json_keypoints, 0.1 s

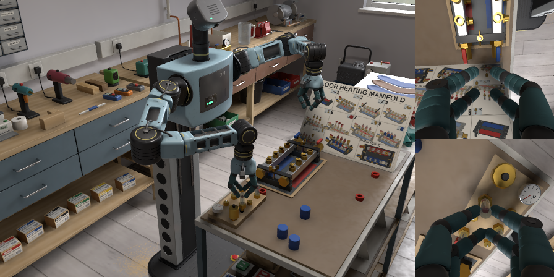R 392 -229 95, 0 0 -100, -86 -51 0, 10, tips 19 -12 130, 19 14 131, -19 6 128, -19 -5 128. L 392 279 231, 0 0 -100, -100 8 0, 15, tips 19 15 131, 19 -16 131, -19 -15 131, -19 16 131. Base. Camera 996 -1211 889, -54 71 -46, 80 60 -2
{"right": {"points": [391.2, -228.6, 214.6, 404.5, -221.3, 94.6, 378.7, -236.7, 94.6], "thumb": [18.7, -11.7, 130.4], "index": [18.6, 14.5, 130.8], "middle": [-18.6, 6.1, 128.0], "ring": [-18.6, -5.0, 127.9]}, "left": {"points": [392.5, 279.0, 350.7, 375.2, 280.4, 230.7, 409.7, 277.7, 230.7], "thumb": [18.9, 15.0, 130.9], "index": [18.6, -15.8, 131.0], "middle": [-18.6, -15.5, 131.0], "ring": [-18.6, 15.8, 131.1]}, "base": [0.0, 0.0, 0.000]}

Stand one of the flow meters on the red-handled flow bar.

{"right": {"points": [399.5, -195.8, 254.1, 405.9, -187.9, 134.1, 394.1, -204.1, 134.1], "thumb": [18.7, -4.7, 127.4], "index": [18.6, 2.5, 125.8], "middle": [-18.6, 2.1, 126.0], "ring": [-18.6, -1.0, 125.9]}, "left": {"points": [392.1, 279.0, 350.8, 374.9, 280.3, 230.8, 409.4, 277.6, 230.8], "thumb": [19.0, 14.6, 130.6], "index": [18.6, -15.5, 131.2], "middle": [-18.6, -15.5, 131.1]}, "base": [0.0, 0.0, -0.001]}
